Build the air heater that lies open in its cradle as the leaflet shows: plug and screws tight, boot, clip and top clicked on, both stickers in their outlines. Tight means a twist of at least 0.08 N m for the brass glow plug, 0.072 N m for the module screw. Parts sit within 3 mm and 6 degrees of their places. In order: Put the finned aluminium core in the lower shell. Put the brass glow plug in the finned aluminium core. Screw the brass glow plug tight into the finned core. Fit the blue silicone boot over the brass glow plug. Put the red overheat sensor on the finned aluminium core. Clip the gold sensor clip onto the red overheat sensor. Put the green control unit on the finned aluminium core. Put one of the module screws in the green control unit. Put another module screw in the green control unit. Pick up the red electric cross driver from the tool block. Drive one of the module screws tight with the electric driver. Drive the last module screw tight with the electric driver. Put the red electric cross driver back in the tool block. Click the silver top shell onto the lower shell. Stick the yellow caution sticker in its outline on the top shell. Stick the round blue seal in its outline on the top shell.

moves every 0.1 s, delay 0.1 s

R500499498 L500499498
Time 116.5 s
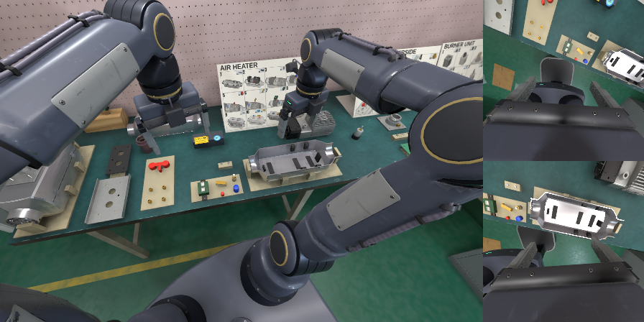C553 R538603356500600500587500549110e556533281 L461584325500600499587500549110e434533252 E471553

B500497499
B501490495
B503479490
L502500500 B504468485
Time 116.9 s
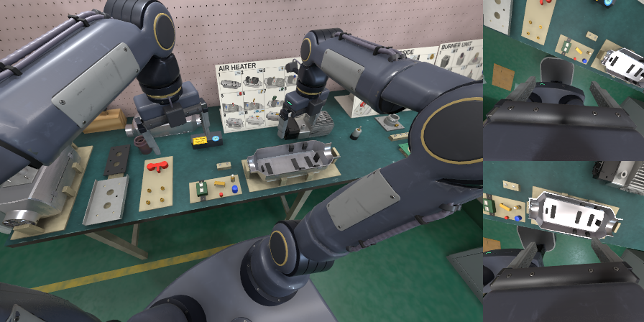C553 R538603357500600500587500549110e555533281 L461584325500600500587500549110e434533252 E471553

B504458481
B505449477
B506442474
R500499499 B506435470
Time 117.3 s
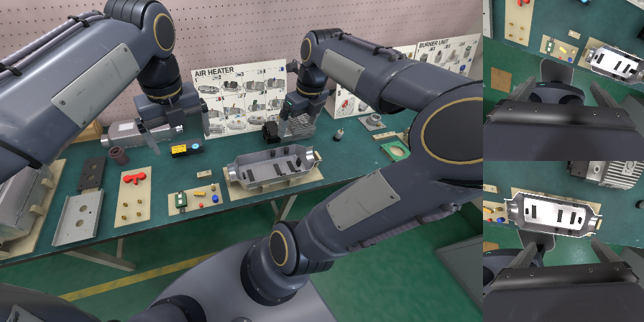C553 R538603357500600500587500549110e553533280 L461584325500600500587500549110e432533250 E471553

B506432468
B507429467
B507428467
B507428467
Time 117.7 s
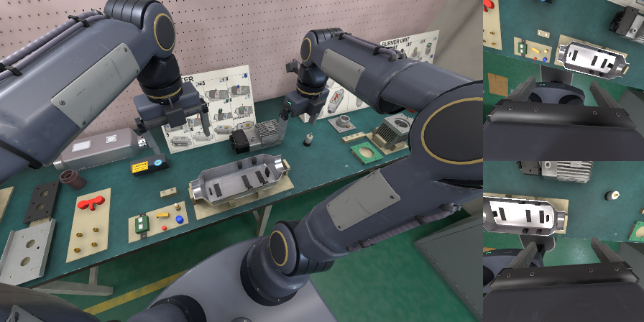C553 R538603356500600500587500549110e552533279 L461584325500600499587500549110e431533249 E471553

B506432468
B506436470
B505444474
B505451478
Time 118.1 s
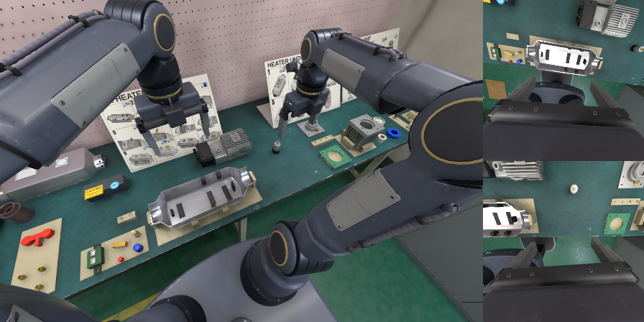C553 R538603356500600500587500549110e552533279 L461584325500600499587501549110e431533249 E471553

L498499498 B505459481
B504468485
B502480491
B501491496
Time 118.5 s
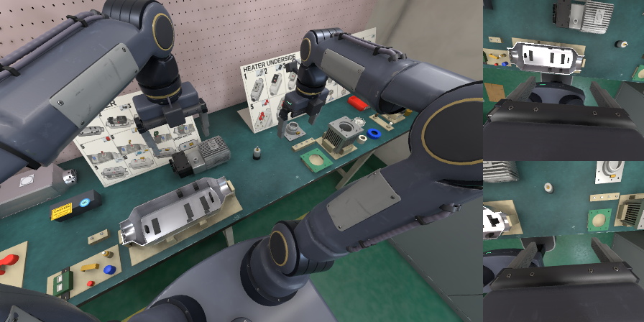C553 R537603356500600500587500549110e554533280 L461584325500600499587501549110e433533250 E471553

hold
hold
hold
hold
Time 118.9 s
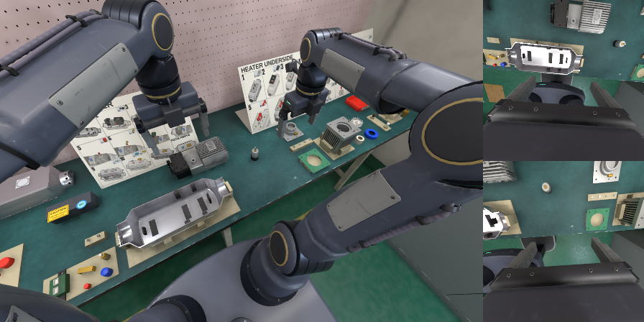C553 R538603356500600500587500549110e556533281 L461584325500600499587500549110e435533252 E471553

hold
hold
hold
R492506492500498500460 L498508506500508500500
R483513485500497500460 L497518514500517500500
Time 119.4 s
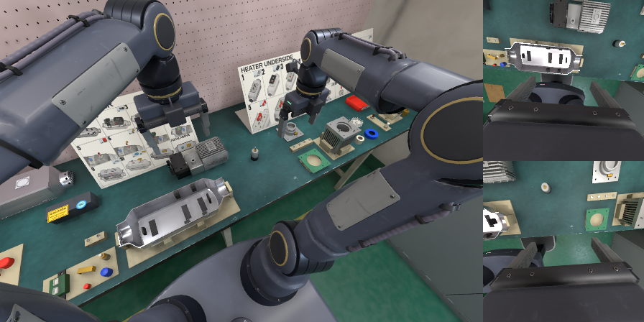C553 R538603356500600500587500549110e556533281 L461584325500600499587500549110e435533252 E471553

R474521478500495500460 L496527522500524500500
R468526474501493500460 L495530526501528500500
R464529471501492500460 L495533528501530500500
R465528471500493500460 L495533527500530500500
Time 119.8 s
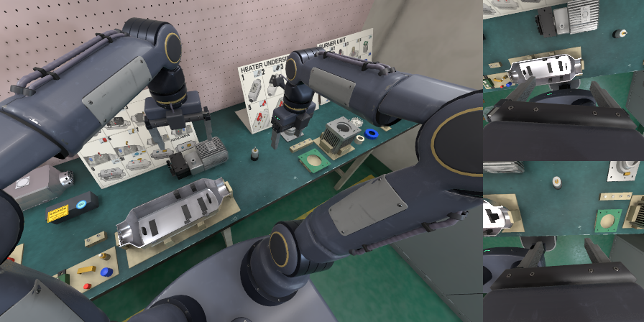C553 R529611349500600500583500555076e557533278 L460594334500600499598500519110e434536260 E471553

R471523475500494500468 L496534528500531500500
R478518481500495501500 L495534529501531500500
R487509489 L496534528501531500500
L495533528501530500500
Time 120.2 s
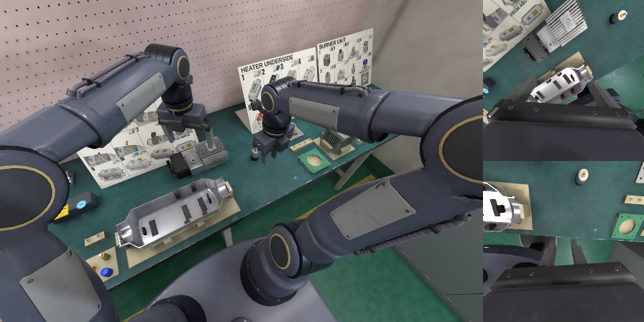C553 R517621339500600500578499562030e557533279 L458608346500600499597500476110e433543272 E471553

R499499498500500500500 L495533528501530500500
L495533528501531500500
L495533528500531500500
L495532527500530500500
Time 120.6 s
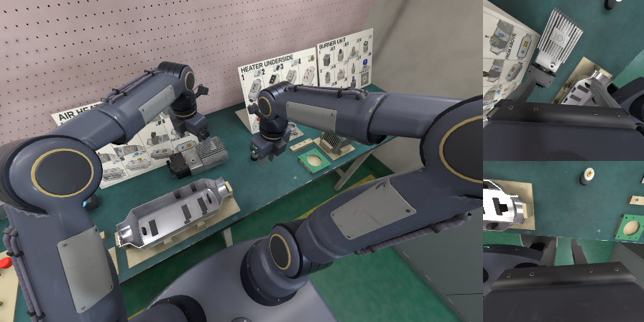C553 R515622338500600500578500563030e557533279 L456622358500600500578500437110e432553284 E471553

L496529524501527500500
L497522519501521500500
L498512510501512500500
L499505503
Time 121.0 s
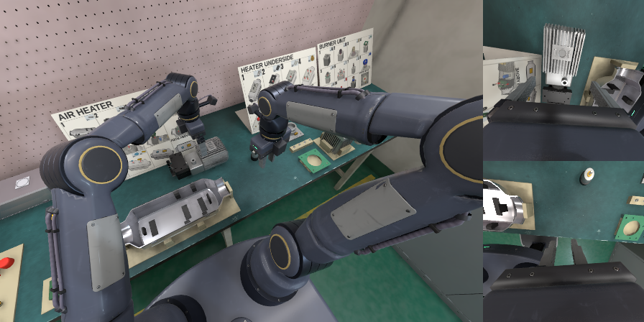C553 R516622338500600500578500563030e557533279 L454634368500600500550500413110e433565293 E471553

hold
hold
L500499499500500500500
hold
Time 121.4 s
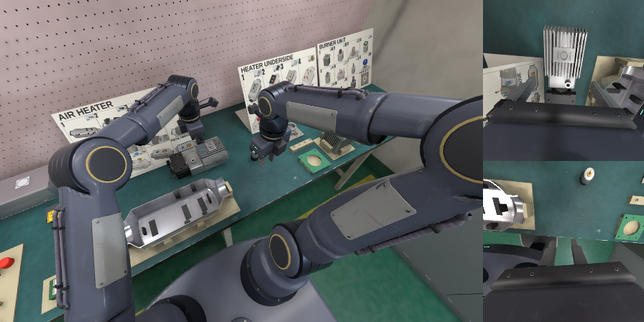C553 R516622338500600500578500563030e557533279 L454635369500600500546500411110e433566294 E471553

hold
hold
R499499498
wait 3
L499510499
L499521500500499500500
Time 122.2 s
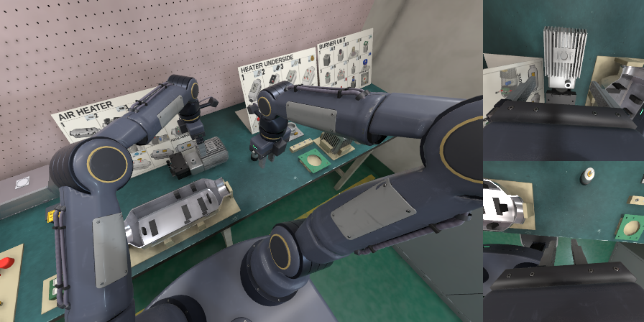C553 R515622338500600500578500563030e557533279 L454635369500600500546500411110e433566294 E471553

L499526500
R500499499 L500523500500499499500
L500520499
L500520499
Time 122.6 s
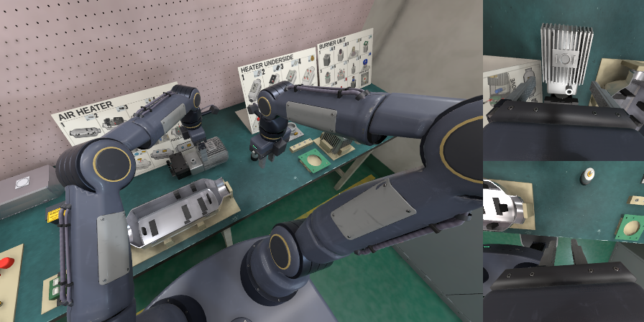C553 R515622338500600500578500563030e557533279 L454644370500600500547500412110e432569296 E471553

L499519499
L499517499
L500511498
L500504498
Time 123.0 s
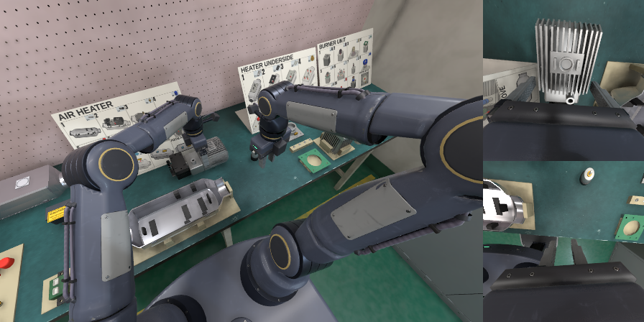C553 R515622338500600500578500563030e557533278 L454653370501600500547499412110e432572298 E471553

hold
L499498499501500500460
L499499499501500500460
L500499499500500500460
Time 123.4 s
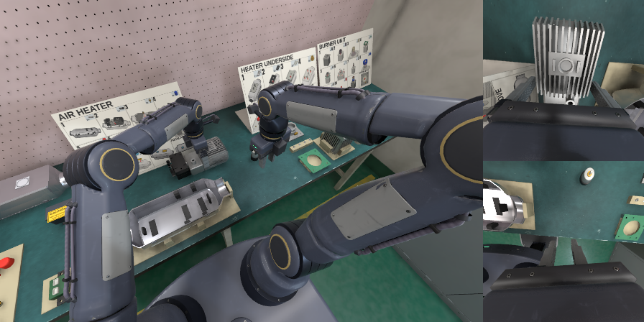C553 R515622338500600500578500563030e557533279 L454654370501600500547500412110e432572298 E471553

hold
L500499499500500500460
L500499499500500500490
L500499499500500500490
L500499499500500500490
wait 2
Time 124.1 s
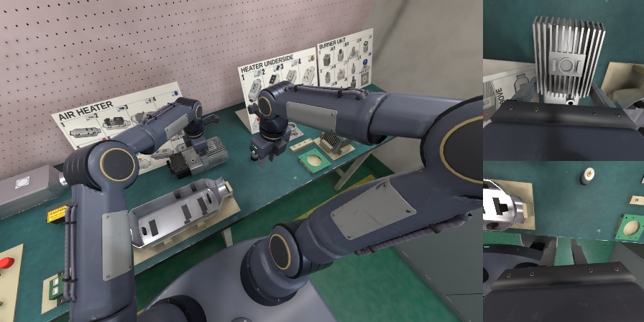C553 R516622338500600500578500563030e557533279 L454654370500600500547500412098e432572298 E471553

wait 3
L500485499
L500471499
L500455499
L501447498
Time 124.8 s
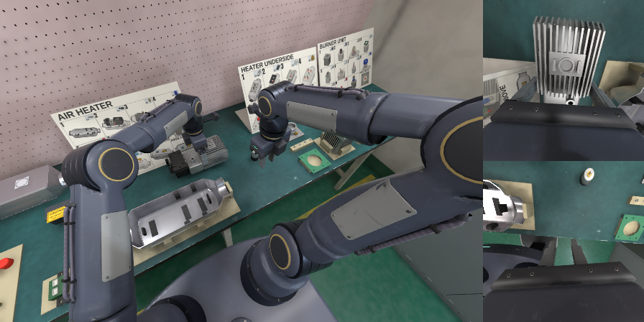C553 R516622338500600500578500563030e557533278 L454649369500600499547499412098e432571297 E471553

L499443493
L498448486
L494460472
L492476459
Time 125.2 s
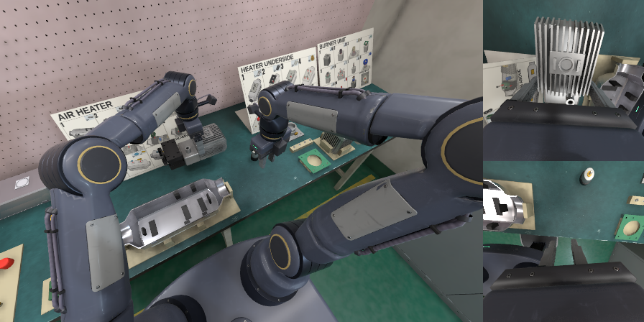C553 R516622338500600500578500563030e557533278 L454630366500600500547500412098e432563292 E471553

L489485451
L490489450500499500500
L490491449
L490492450
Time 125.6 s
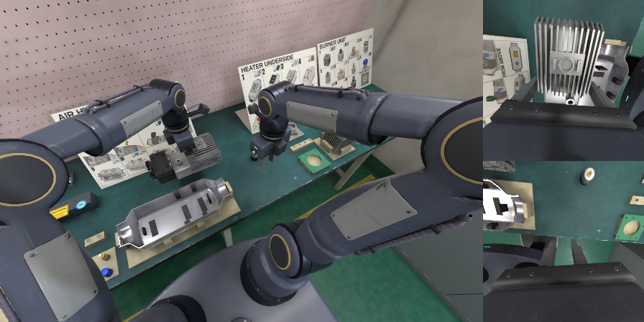C553 R516622338500600500578500563030e557533278 L450627347500600500548500412098e425549277 E471553

L490493449
L491494450
L492495450
L492495451
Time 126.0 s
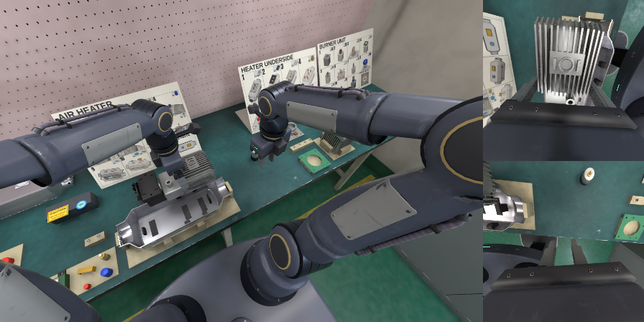C553 R516622338500600500578500563030e557533278 L446627327500600500548500412098e419540261 E471553

L493496456
L494496465
L497496479
L499495491
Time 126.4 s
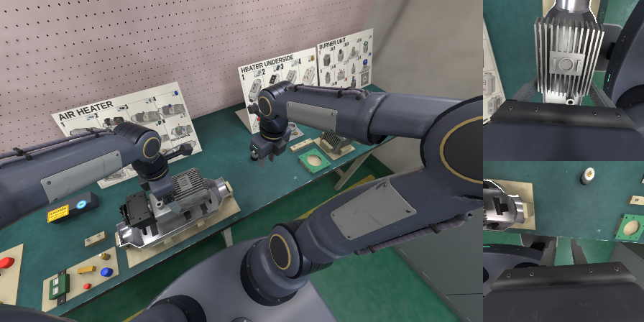C553 R516622338500600500578500563030e557533279 L444628311500600500548500412098e416535247 E471553

hold
hold
hold
hold
L500493499
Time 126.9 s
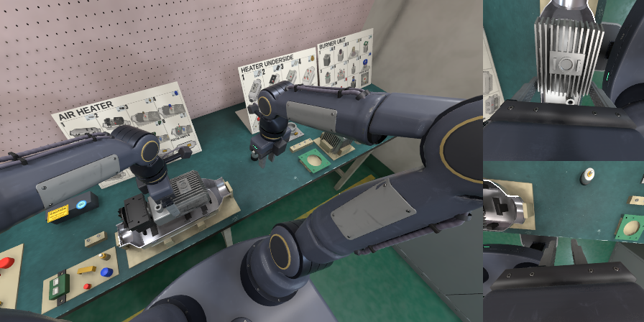C553 R516622338500600500578500563030e557533279 L444629310500600500548500412098e416535245 E471553

L501493499
hold
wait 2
L500505499499499499500
L500516499498498498500
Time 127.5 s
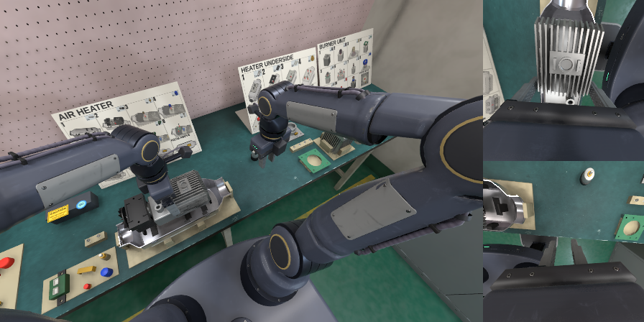C553 R516622338500600500578500563030e557533279 L444629310500600500548500412098e416535245 E471553

L500522499
L500519499499500499500
L500515498499500500500
L500512498
